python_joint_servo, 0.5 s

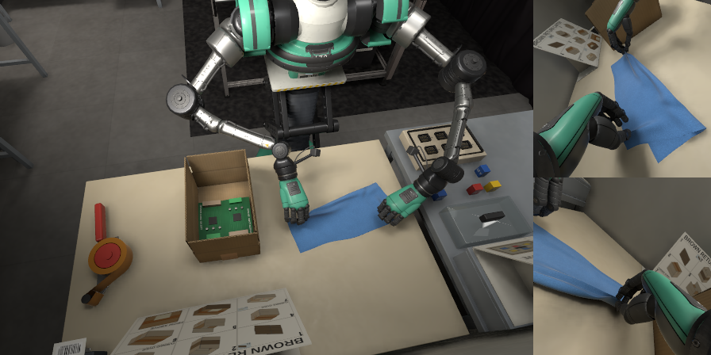R joints 51 52 -70 114 11 -56 68, 534 -138 840, 27 3 -96, 95 13 28, 0, tips 17 45 122, 22 60 125, 5 58 125, -12 53 121, -27 56 109. L joints 78 42 -86 75 108 -53 -53, 566 139 845, 0 0 -100, -28 96 0, 12, tips 15 -34 125, 21 -61 125, 4 -61 125, -12 -58 121, -28 -62 109. Torso joints 260. Base. Camera 886 -307 1711, -50 9 -86, 17 99 0
right.servo_j([0.894, 0.915, -1.228, 1.986, 0.191, -0.976, 1.180])
right.gripper.move(0.000)
right.move_thumb(0.017, 0.045, 0.122)
right.move_index(0.022, 0.060, 0.125)
right.move_middle(0.005, 0.058, 0.125)
right.move_ring(-0.012, 0.053, 0.121)
right.move_little(-0.027, 0.056, 0.109)
left.servo_j([1.368, 0.736, -1.497, 1.309, 1.887, -0.924, -0.920])
left.gripper.move(0.012)
left.move_thumb(0.015, -0.034, 0.125)
left.move_index(0.021, -0.061, 0.125)
left.move_middle(0.004, -0.061, 0.125)
left.move_ring(-0.012, -0.058, 0.121)
left.move_little(-0.028, -0.062, 0.109)
torso.move(0.260)
base.move(0.000, 0.000, 0.000)

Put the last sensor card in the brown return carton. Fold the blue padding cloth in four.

right.move_thumb(0.020, 0.075, 0.104)
right.move_index(0.020, 0.038, 0.116)
right.move_middle(0.005, 0.048, 0.120)
left.gripper.move(0.042)
left.move_thumb(0.015, -0.018, 0.125)
left.move_index(0.021, -0.075, 0.125)
left.move_middle(0.004, -0.075, 0.125)
left.move_ring(-0.012, -0.076, 0.122)
left.move_little(-0.028, -0.078, 0.109)
